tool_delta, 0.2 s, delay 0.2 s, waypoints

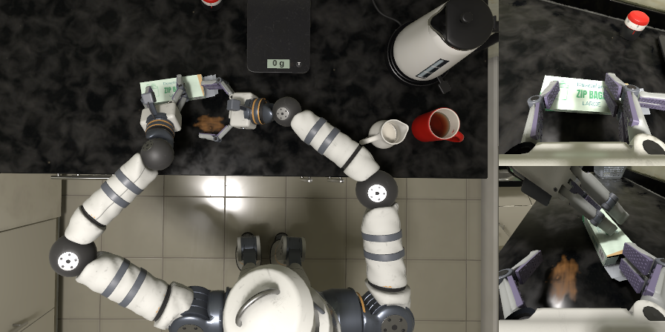R -106 925 159, -90 42 8, 9 0 100, 120. L -201 907 213, -7 64 76, 97 -12 19, 75. Camera 959, 2 100 1, 100 -2 0

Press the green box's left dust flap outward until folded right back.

R485507499501498500500 L498499502500500501499
